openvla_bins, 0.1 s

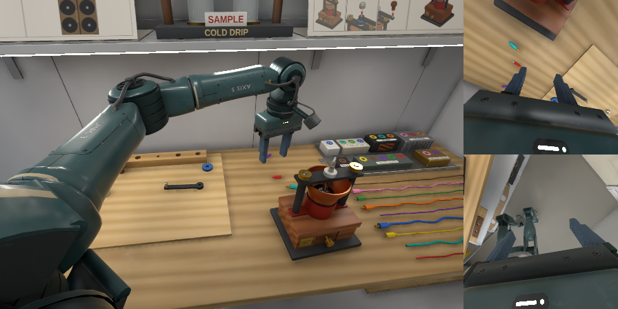R 394 167 66, 0 81 58, 82 33 -46, 110. L 111 0 586, -2 81 58, -89 25 -38, 56. Base. Head 35 35. Camera 1255, 0 -82 -58

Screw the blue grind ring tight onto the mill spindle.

128 128 128 128 128 128 255 112 133 144 128 115 118 130 128 128 128 128 128
